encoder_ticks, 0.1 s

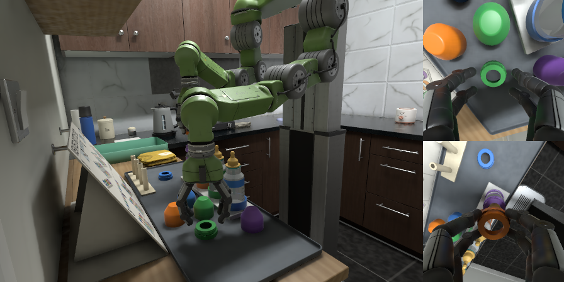R joints -24 -22 87 47 119 149 -66, 449 -35 203, 0 0 -100, -88 -48 0, 36, tips 19 -25 146, 18 26 146, -18 27 146, -18 -26 146. L joints 9 8 56 24 34 -106 -2, 570 275 53, 0 0 -100, -89 45 0, 57, tips 18 37 146, 18 -36 146, -18 -36 147, -18 36 147. Torso joints 835. Base. Camera 804 759 354, -46 -86 -22, -87 48 -5
1775,1803,3040,2588,3399,3745,1299,36,19,-25,146,18,26,146,-18,27,146,-18,-26,146,2150,2136,2689,2320,2431,840,2021,57,18,37,146,18,-36,146,-18,-36,147,-18,36,147,835,0,0,2048

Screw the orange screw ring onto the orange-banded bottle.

1750,1829,3038,2555,3422,3723,1011,21,18,-4,138,18,-5,134,-18,-4,134,-18,5,134,2151,2136,2687,2320,2431,842,2020,57,18,38,146,18,-36,146,-18,-36,147,-18,36,147,836,0,0,2048
